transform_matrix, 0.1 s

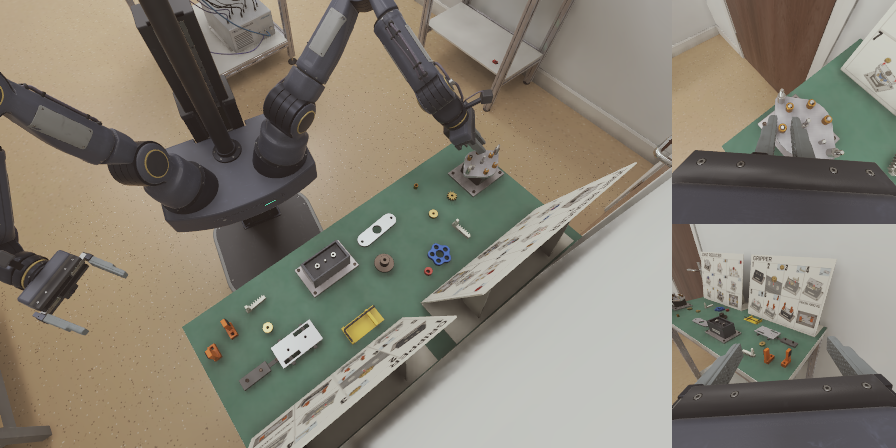R 406 -312 213, 68 71 -20, 73 -67 11, 110. L 340 635 89, 36 57 -74, 84 -54 0, 17. Base. Camera 777 53 890, -43 15 -89, 41 91 -4
right matrix: 0.056 0.733 0.678 0.406 0.218 -0.672 0.708 -0.312 0.974 0.108 -0.198 0.213; gripper: 0.110
left matrix: 0.398 0.843 0.362 0.340 0.620 -0.538 0.571 0.635 0.676 -0.003 -0.737 0.089; gripper: 0.017
base: 0.000 0.000 0.000

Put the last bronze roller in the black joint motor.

right matrix: 0.056 0.733 0.678 0.406 0.218 -0.672 0.708 -0.312 0.974 0.108 -0.197 0.213
left matrix: 0.401 0.843 0.358 0.340 0.628 -0.538 0.562 0.616 0.667 -0.001 -0.745 0.105; gripper: 0.025
